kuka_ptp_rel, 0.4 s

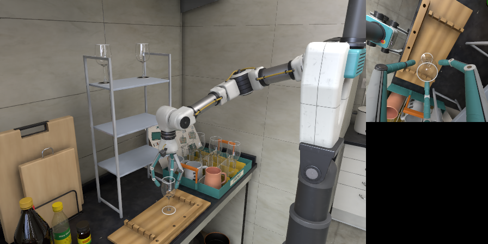R joints 73 10 -103 86 73 -73 83, 539 81 154, 0 0 -100, 100 -4 0, 73, tips 0 -43 199, 37 21 199, -37 22 200. Torso joints 548. Base. Camera -143 823 746, 60 -74 -31, -77 -63 1

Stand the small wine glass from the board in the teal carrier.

PTP_REL {A1 -0.05, A2 0.00, A3 0.01, A4 -0.18, A5 0.00, A6 0.05, A7 -0.17}
GRIP(67.6)
SET_thumb({thumb_x 0.0, thumb_y 3.5, thumb_z -0.7})
SET_index({index_x -3.7, index_y -1.5, index_z 0.0})
SET_middle({middle_x 3.3, middle_y -2.7, middle_z 0.0})
